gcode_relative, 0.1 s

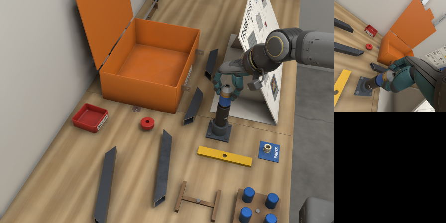R 410 -241 1006, -1 0 -100, 89 -46 -1, 24, tips 13 21 104, 20 58 105, 6 58 105. Base. Camera 388 436 1608, 17 -68 -71, -96 -27 3

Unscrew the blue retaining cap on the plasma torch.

G91 G1 X0.3 Y-0.3 Z0.0 A-0.4 B-0.3 C8.2 S9.2
M100 (thumb) 0.0 -2.1 1.0
M100 (index) 0.6 2.1 0.2
M100 (middle) 0.0 1.9 0.0
